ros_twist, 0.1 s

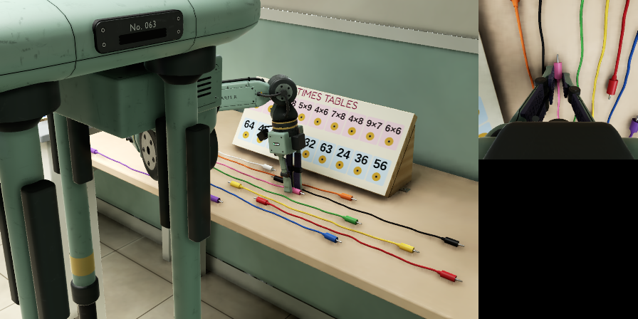R 668 43 21, 1 -18 -98, -100 0 -1, 14. Base. Camera -395 -631 636, 72 57 -40, 63 -77 3

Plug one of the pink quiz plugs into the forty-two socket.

twist: {linear: {x: 0.000, y: 0.000, z: 0.000}, angular: {x: 0.00, y: 0.00, z: 0.00}}
gripper: {position: 0.000}
cmd_vel: {linear: {x: 0.000, y: 0.000}, angular: {z: 0.00}}
